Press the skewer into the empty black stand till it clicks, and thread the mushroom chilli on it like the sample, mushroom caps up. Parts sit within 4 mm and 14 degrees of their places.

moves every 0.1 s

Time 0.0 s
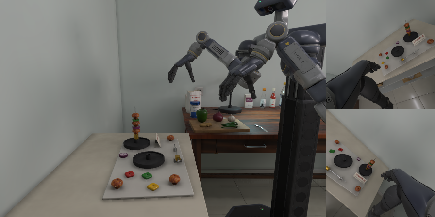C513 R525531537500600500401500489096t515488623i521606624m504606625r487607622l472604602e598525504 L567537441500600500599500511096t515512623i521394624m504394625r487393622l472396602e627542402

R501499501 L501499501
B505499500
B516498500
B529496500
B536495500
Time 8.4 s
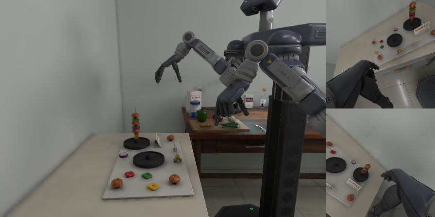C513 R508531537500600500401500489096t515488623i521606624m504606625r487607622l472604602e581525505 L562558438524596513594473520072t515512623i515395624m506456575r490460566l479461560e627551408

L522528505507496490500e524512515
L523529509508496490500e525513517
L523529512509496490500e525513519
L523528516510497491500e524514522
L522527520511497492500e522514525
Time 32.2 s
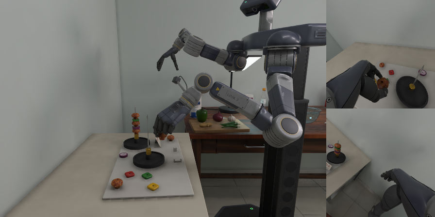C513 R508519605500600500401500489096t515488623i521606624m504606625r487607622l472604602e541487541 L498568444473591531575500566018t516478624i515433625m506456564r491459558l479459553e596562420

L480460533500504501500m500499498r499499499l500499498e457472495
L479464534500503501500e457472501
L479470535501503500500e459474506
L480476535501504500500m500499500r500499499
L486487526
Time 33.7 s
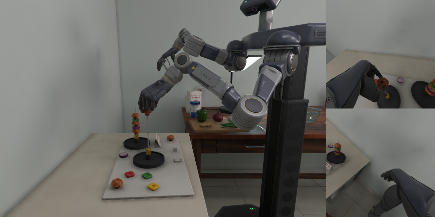C513 R508519606500600500401500489096t515488623i521606624m504606625r487607622l472604602e541487541 L484554467475591534580500559019t515478624i515433625m506455563r490458556l478458551e572548424

L501518500
L501526500e510512501
L502535500e514515502
L502541500
L501544500
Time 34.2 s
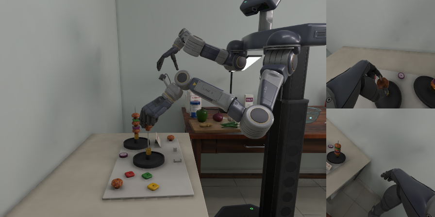C513 R508519605500600500401500489096t515488623i521606624m504606625r487607622l472604602e541487541 L484572467475591534580500559019t515478624i515433625m506455563r490458556l478458551e579556426

L501543500
L502535500e512513506
L502527500
L501519501
L501514500
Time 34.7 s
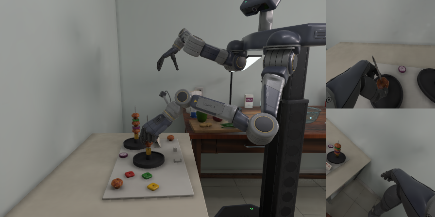C513 R508519606500600500401500489096t515488623i521606624m504606625r487607622l472604602e541487541 L484589467475591534580500559019t515478624i515433625m506455563r490458556l478458551e585564429

L501507500
L501502500
hold
hold
Lt499489498i502510498r500499500
Lt499493499i501504500
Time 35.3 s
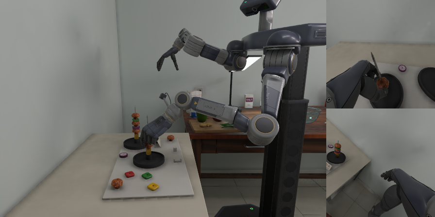C513 R508519606500600500401500489096t515488623i521606624m504606625r487607622l472604602e541487541 L484590467475591534580500559019t515477624i515433625m506455563r490457556l478458551e586565430

Lt499507502i500488503m500501503r500500501l500500501
Lt499522502i499475502m500502507r500501502l501501503
Lt500530500i500467499m500500508r500502506
Lt501528497i501473496m500500506r500502508l501502507
Li501485496m500500506
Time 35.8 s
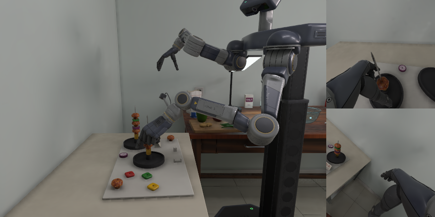C513 R508519606500600500401500489096t515488623i521606624m504606625r487607622l472604602e541487541 L484590467475591534580500559065t515508624i515398625m506456571r490460563l479460556e586565430

Lr500500504
Lr500500502
L502499499t500496501i500504501l500500501
L507497492t500489501i500512501l500500501
L512495484t500487501i500512501
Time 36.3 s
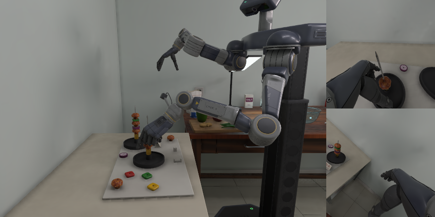C513 R508519606500600500401500489096t515488623i521606624m504606625r487607622l472604602e541487541 L485589464475591534580500560059t515505625i515405626m506456575r490460566l479461559e588565429

L508489476t500488498i500508499e509496489
L498483472500499500500t500490493i500509490e499488486
L481476475499497500500t500488486i500511484e481480488
L465473483499495500500t500489484i500510483e465473494
L456475499500494500500t500494497i500502499m500500499e455471504
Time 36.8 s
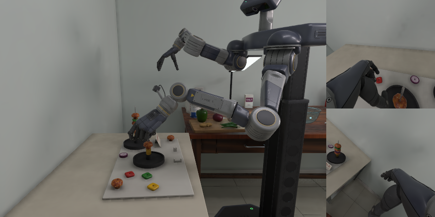C513 R508519605500600500401500489096t515488623i521606624m504606625r487607622l472604602e541487541 L476578452473591532577500564032t516486610i516421609m506456575r490460566l479461559e583558424

L454480514500493500500t500499497i500501497m500500499e452472514
L457488528500493500500t500499499i500502499e453476524
L461495537500493501500t500495496i501506495m500500498r500500498l500500498e457479531
L468505542500492501500t500492497i501507497m500500497r500500497
L476515543499492501500t500502501i500499500m500500501r499500500l500500501
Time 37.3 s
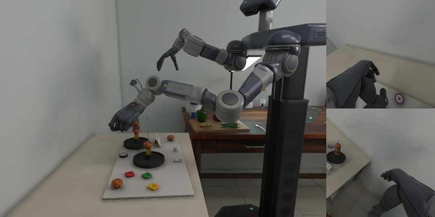C513 R508519606500600500401500489096t515488623i521606624m504606625r487607622l472604602e541487541 L454576470470591529568499573023t516480608i516427608m506456572r490460564l479461558e559545437

L490528535499492501500t500503498i500496499r500500502
L504538524500492501500r500500502l500500502
L514544513500492500500t500501498i500498499e506516512
L518542504500493500500
L514532500
